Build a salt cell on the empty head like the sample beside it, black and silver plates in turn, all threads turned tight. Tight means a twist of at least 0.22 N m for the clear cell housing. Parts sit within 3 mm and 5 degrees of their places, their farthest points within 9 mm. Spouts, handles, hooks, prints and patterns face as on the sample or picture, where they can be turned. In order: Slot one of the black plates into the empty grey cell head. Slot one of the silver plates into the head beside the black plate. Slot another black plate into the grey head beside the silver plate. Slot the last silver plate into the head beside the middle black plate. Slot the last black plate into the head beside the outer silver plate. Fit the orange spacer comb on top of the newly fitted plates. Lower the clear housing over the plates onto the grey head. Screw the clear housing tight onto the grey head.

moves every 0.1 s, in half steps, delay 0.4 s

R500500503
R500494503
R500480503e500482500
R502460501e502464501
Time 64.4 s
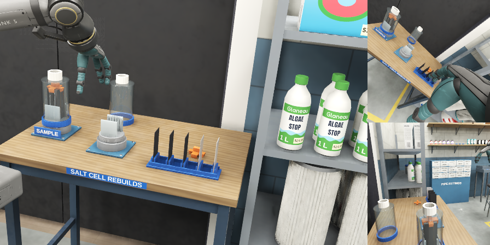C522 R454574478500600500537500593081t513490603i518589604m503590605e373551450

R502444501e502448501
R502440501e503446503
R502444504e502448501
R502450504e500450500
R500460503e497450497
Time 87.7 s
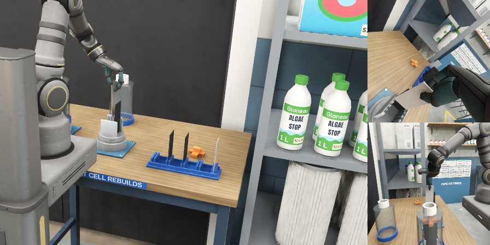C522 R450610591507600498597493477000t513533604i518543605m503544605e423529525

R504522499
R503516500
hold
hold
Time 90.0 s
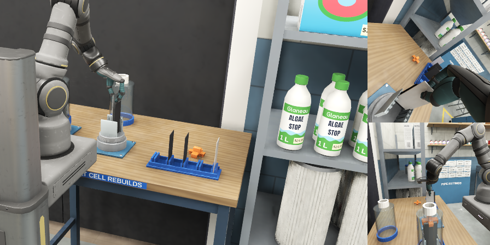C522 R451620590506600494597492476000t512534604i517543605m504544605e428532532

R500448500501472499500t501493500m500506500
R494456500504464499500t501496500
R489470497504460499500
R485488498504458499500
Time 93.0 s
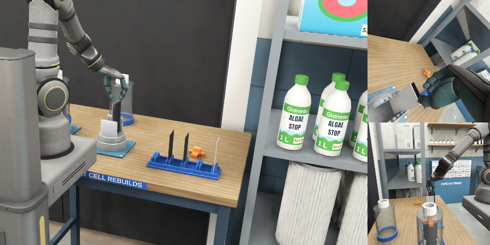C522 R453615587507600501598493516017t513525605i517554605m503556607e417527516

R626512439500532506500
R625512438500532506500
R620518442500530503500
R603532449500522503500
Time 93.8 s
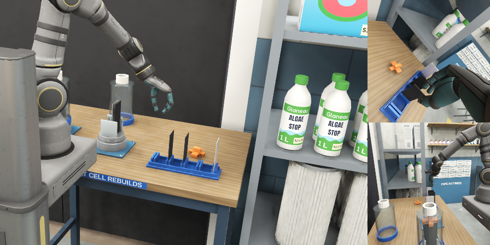C522 R494618566500600500598500481015t513525605i518553605m503553605e426527517

R501566501t500506500i500496500
R499552501t500504500i500495500m500495500
R499544501t500504500i500495500m500495500
R500528500t500505500i500495500m500495500
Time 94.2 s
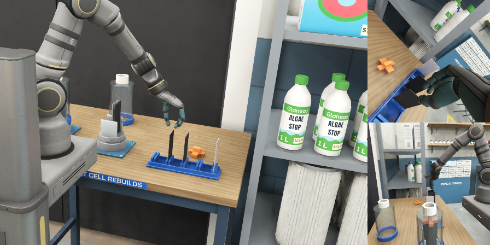C522 R502630562500600500597500477012t513527605i518552605m503552605e436531521

R500514500i500495500m500495500
Rt500502499i500499499m500500499
Rt501506497i499497498m500499498
Rt501509496i499496497m500499498
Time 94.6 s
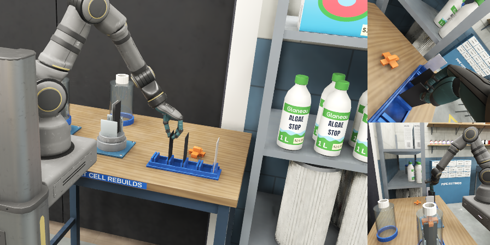C522 R502639562500600500597500477001t513533605i518546605m503546605e442534525

R501496501t501508497
R501482501m500497499
R501464501i500495499
R499436501
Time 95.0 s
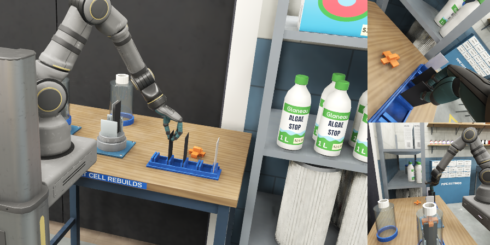C522 R502640562500600500597500477000t513534604i518545605m503545605e443534525

R493416507
R476404527499500499500
R458408552
R436426578500500497500
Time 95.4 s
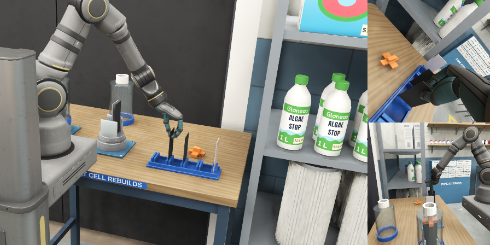C522 R502636562500600500597500477000t513534604i517545605m503545605e441534525

R424446591500500497500
R416460601499500496500
R415466602
R413468604
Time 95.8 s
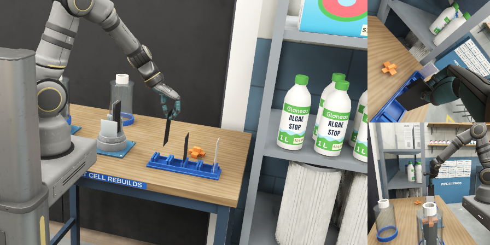C522 R498621567501600500597499477000t513534604i518545605m503545605e433530520

R413468601499500499500
R413468601500500497500
R413470598500500497500e512524554
R411478581500500497500
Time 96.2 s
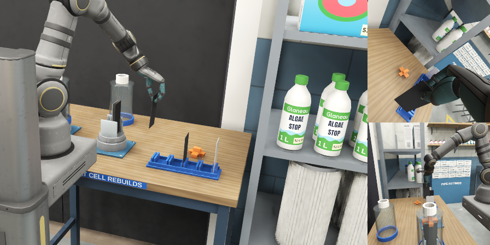C522 R484614584503600499597497477000t513534604i518545605m503545605e430530523

R409486564
R405494541500500497500
R406502521
R424506488
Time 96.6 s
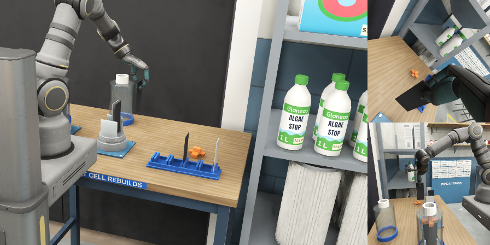C522 R468608601505600499597495477000t513534604i518545605m503545605e431533532

R450510457
R476510432
R492510423
R500508429
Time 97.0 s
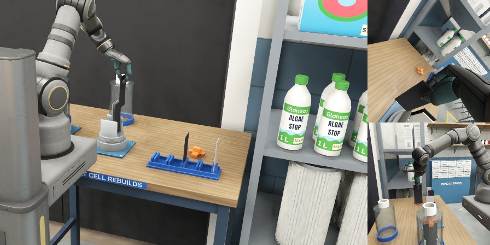C522 R451608608506600499597493477000t513534604i518545605m503545605e429535538

R501504442
R502502463
hold
hold
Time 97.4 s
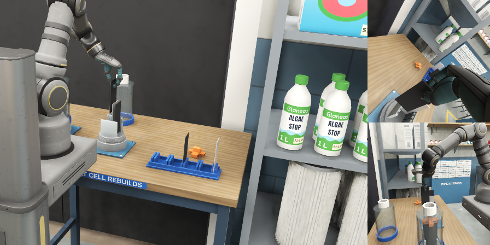C522 R447609597506600499597493477000t513534604i518545605m503545605e425531532

hold
R503504500497498497500t500507498i500494498
R503508497497494494500
R504514496
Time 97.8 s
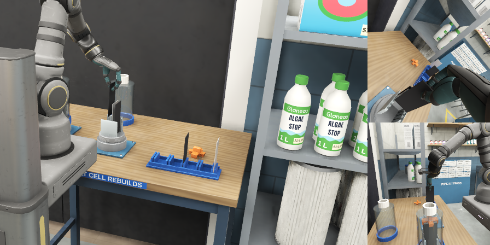C522 R447610591506600499597494477000t513534604i518545605m503545605e422529525

R503516497500494494500
R503520500
R501520501
hold
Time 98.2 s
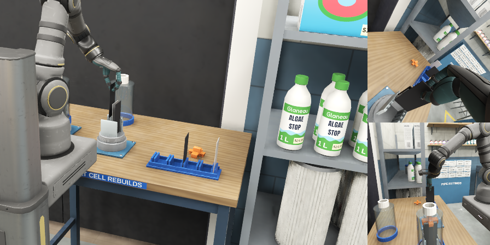C522 R448611591508600498597491478000t513534604i518544605m503545605e422529526

R501508499
hold
hold
hold
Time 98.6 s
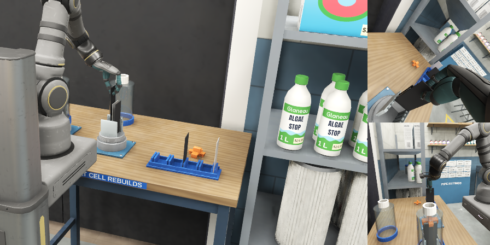C522 R448614591510599499597490480000t513534604i518544605m503545605e423529527

R500500500t500510496i499494497
R501496501t501516493i498490495m501495498
R501494501t502519491i498488494m501494497
R503492500
R501492499t502518492m500493497
hold
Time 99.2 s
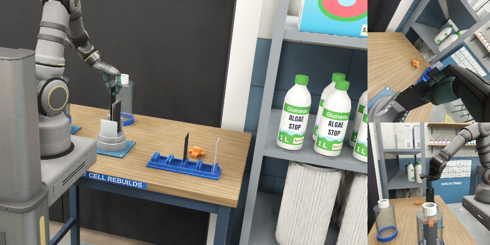C522 R448614591510599499597490480000t512534604i518544605m503545605e423529527

hold
hold
R501496501t503516493m501494497
R501492501t502513495i501490496m501495498
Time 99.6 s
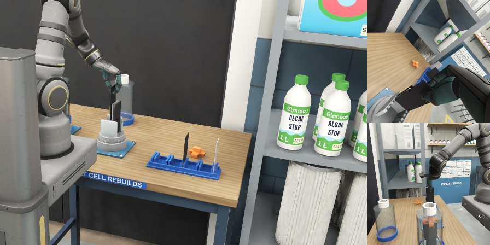C522 R448613591510599498597490480000t512535604i516544605m504545605e423529526

R501488501t502511496i501492497m500496498
R501488501t502510496i500493497
Rt501509496i499494497m500497498
Rt501509497
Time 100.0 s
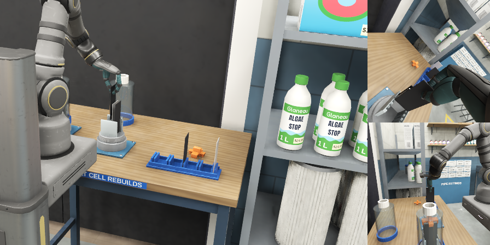C522 R448612591510599498597490480000t512535604i516544605m504545605e422529526

Rt501508497i500494498
Ri500495498m500497499
hold
Rt501508498m500498499
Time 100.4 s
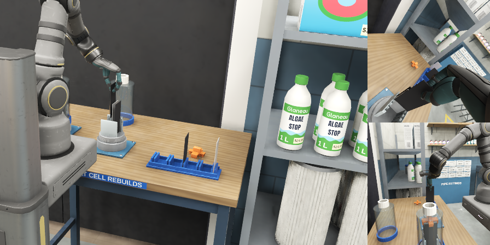C522 R448611591510599498597490480000t512534604i517544605m503545605e422529526

R500500500499504501500
R499504501499508501500t501507498
R500510503498510504500
R500514503500508503500
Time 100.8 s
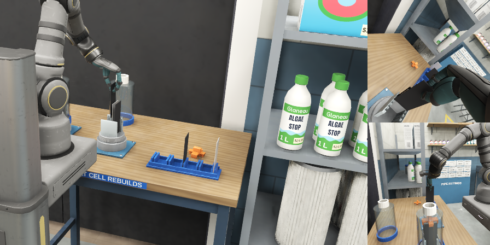C522 R448611591510599498597490480000t512534604i517544605m503545605e422529526

R501518501
R500518500500502500500
R500514500
hold
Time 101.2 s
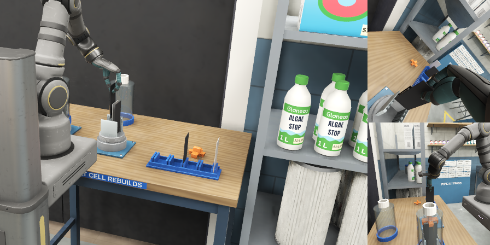C522 R448612591509600497597491476000t512534604i517544605m503545605e423529527

hold
hold
R503498500
R503492500
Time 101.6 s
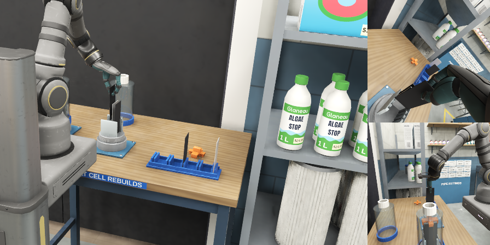C522 R448614591509600497596491475000t512534604i517544605m503545605e424530529

R503486500
R501484501
R500486500t502508497i500496499
hold
hold
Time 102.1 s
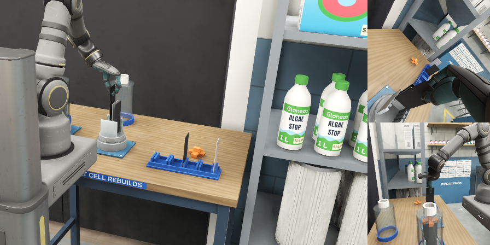C522 R448613591509600497596491475000t512534604i517544605m503545605e424530528

Rm500497499
hold
hold
R503504500499498501500
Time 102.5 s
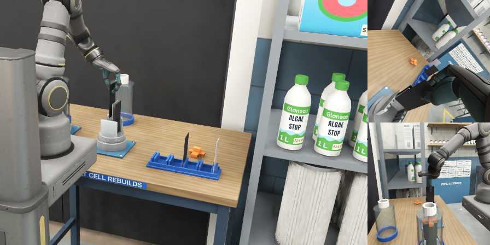C522 R448612591509600497596491475000t512534604i518545605m503545605e423530528

R506508500497496500500
R506514500
R504516502
R501518501
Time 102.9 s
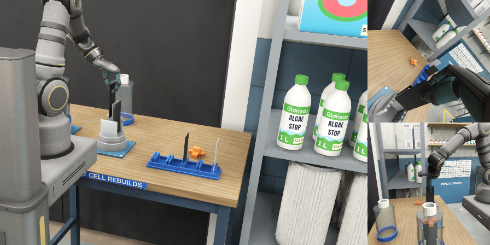C522 R448612591509600497596491475000t512534604i518545605m503545605e423530528

R500516500
R501512499
hold
hold
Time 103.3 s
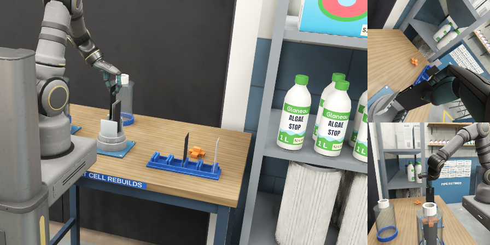C522 R448614591509600496597491477000t512534604i518545605m503545605e424530529

hold
R501512501t502509497i499493497m500496498
R500520500t504518492i499487494m501493497e512506510
R500528500t505526486i498482490m501490495
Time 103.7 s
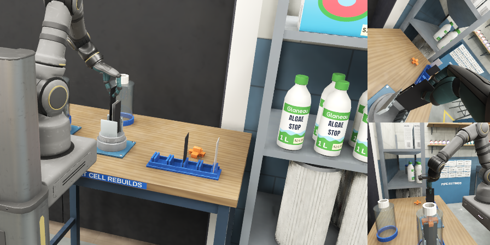C522 R448616591509600496597490477000t512534604i518545605m503545605e424530529

R501530499
R501524501t504526486i497483491
hold
hold
hold
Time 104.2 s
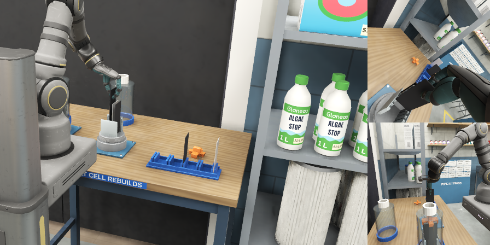C522 R448618591509600496597490477000t513535604i519544605m504544605e425531531

hold
R501502499t502513495i500491496m500495498
R503500500t501500500i501500500m500499500
R501498501t500499500i500501500m500501500
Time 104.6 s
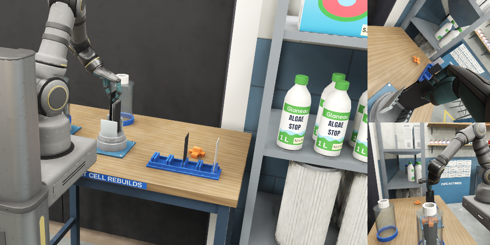C522 R448620591509600496597490477000t513536603i517544605m504544605e426532532

R501496501t500499500i499502500m500502500
R501486501500494500500t500499500i499502500m500502500
R501472501500488500500t500498500i499503500m500503500
R501454499501480501500t500494500i500505500m500506500
R500444497501474501500t500494500i500505500
R496452498501466501500
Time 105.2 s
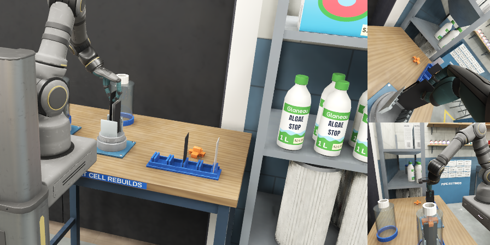C522 R448620591509600496597491477000t513533604i518546605m504546605e426532532

R492468500500462500500m499502500
R487486498501458501500
R485496498501460501500
R487504498501466501500
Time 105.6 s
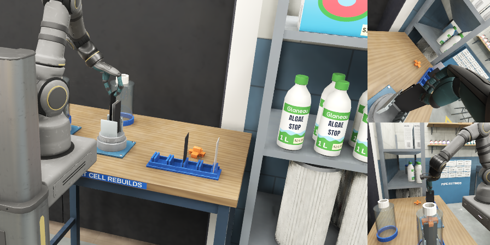C522 R448613591509600498599491486009t513529604i517550605m504551605e423529526

R492512500501478501500
R497520500500488500500
R500528500
R500532500500498500500
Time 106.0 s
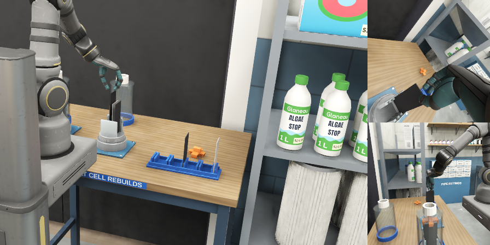C522 R446609591508600500599492510013t513527604i517552605m503553605e417527517

R500538500i501501500
R501540501
R501542501i501502501
R501540501
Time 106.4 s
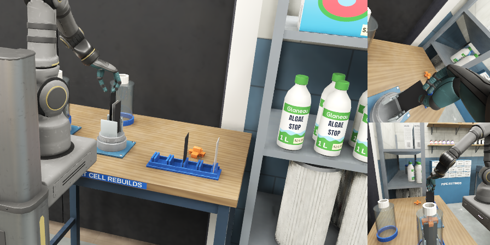C522 R445612590509600502598491520013t513527604i517552605m503552605e416526516

R501536501i500502501
R501526501m500502502
hold
Ri500503501
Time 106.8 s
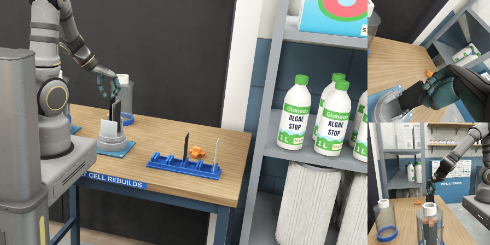C522 R445617590509600502598491520013t513527604i518552605m503552604e418527518

hold
Rm501503502
R501510501i500504501m501504502
R501498501
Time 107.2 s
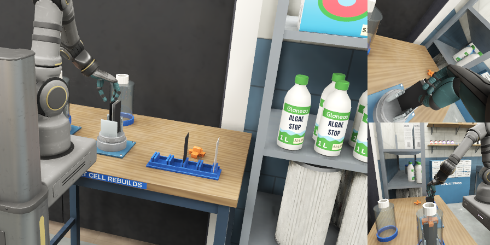C522 R445620590509600502597491520012t513527604i518551605m503551605e419527520

R506482500
R530466491500504503500m500504502
R558456480500506503500i500499500m499500500
R588468466500512503500m499498499
R608486458500514503500i500498500
R621502455500518503500
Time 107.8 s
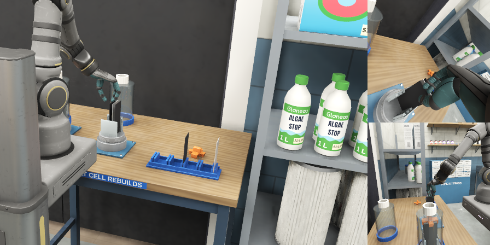C522 R445620590508600502598491520015t513527604i518554606m504554606e419527520

R627506452500518503500
R625506450500518503500
R625506450500518503500
R624506452500518503500
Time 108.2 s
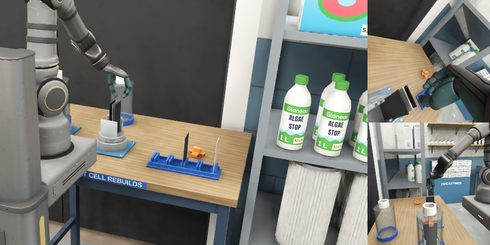C522 R459614585507600501599493514014t513526604i518553606m503553606e417526514

R627506452500518503500
R624506452500518503500
R624506452501518501500
R624508452500518500500
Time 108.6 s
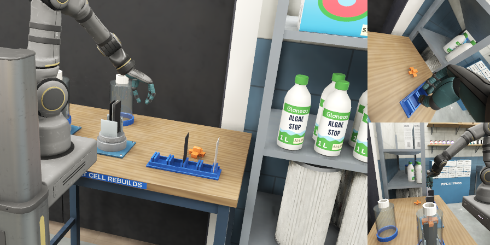C522 R478615577505600501600495505014t513526604i518553606m503553606e420526515

R624508452500516500500e569520513
R624506452500516503500
R624506452500518503500
R620508453500518503500
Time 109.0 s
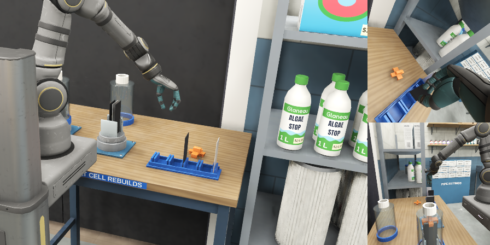C522 R499616569502600500600498494014t513526604i518553606m503553606e428528518

R612516457499516501500
R592532465500510500500
R571550473
R540568485
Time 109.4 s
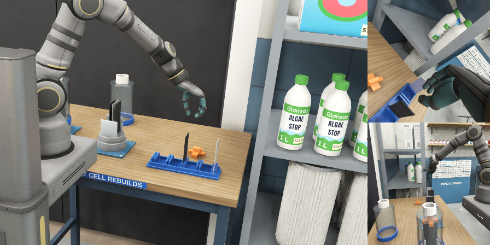C522 R521617561501600500599499484014t513526604i518553606m503553606e441532520

R520574492t500501501i500496500m500497500
R506570500t500503501i500493500m500494500
R500562500t500504500
R499550501t500506500i500493500m500494500e518520511
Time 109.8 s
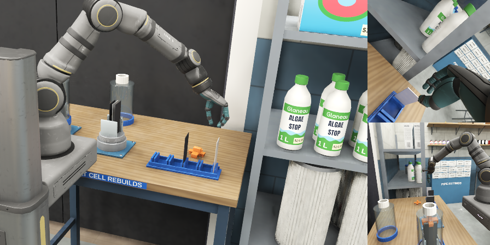C522 R538622554499600500597500476014t513526604i518553606m503553606e452539522

R499542501t500506499i500494499m500494499
R499526501t500505500m500494500
Rt500504500
Rt500505498i500496499m500500499
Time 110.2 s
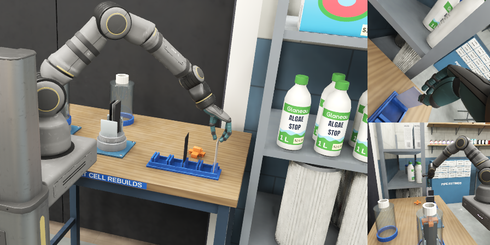C522 R540634553500600500597500476007t513528605i518548606m503549606e457544525

Rt501509496i499494498m500499498
Rt501509496
R501498501t501510497i499493498m501497499
R500484500
